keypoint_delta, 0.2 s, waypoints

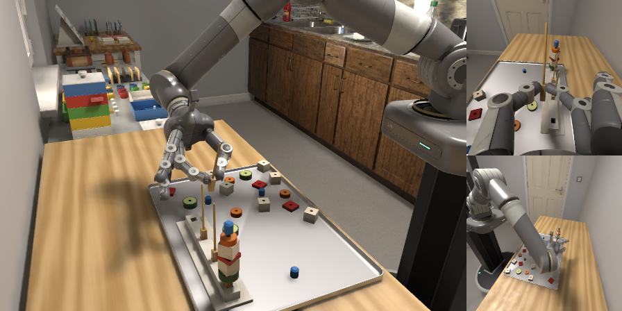R -48 368 675, 38 43 -82, -91 2 -41, 6, tips 0 -18 175, 30 104 173, 0 12 177, -30 95 176. Base. Camera 519, 0 44 90, 100 -1 0

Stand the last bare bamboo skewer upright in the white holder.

R479541514498472487509471492t500510496i500504497m500486494r500500500
